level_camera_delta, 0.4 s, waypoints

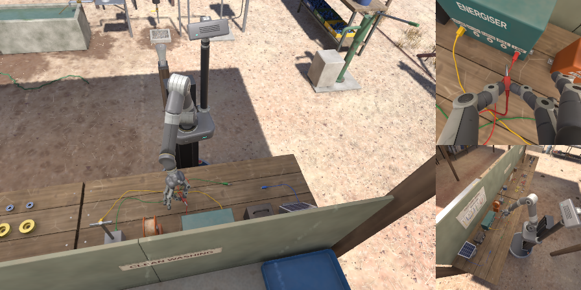R -137 1415 708, 27 86 -43, -83 -2 -56, 8, tips 0 -19 175, 30 95 176, 0 12 177, -30 98 175. Camera 1554, 4 79 62, 100 -6 0

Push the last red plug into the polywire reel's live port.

R395526462494541499492t500530484i500500500m500456471r500498500
